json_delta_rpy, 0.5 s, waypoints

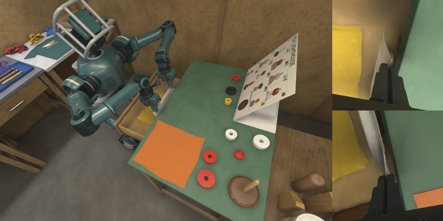R 427 -79 819, 17 0 -98, 98 -1 17, 2. L 425 124 818, 17 0 -99, 99 -1 17, 3. Base. Camera 805 -482 1506, -37 49 -79, 88 46 -13

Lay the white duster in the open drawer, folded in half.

{"right": {"position": {"x": -86.5, "y": 0.1, "z": -90.5}, "rotation": {"roll": -0.1, "pitch": 6.5, "yaw": 0.0}, "grip": 0.03}, "left": {"position": {"x": -87.0, "y": 0.5, "z": -89.9}, "rotation": {"roll": 0.0, "pitch": 6.6, "yaw": 0.1}}, "base": {"forward": 0.0, "left": 0.3, "turn_left": 0.0}}
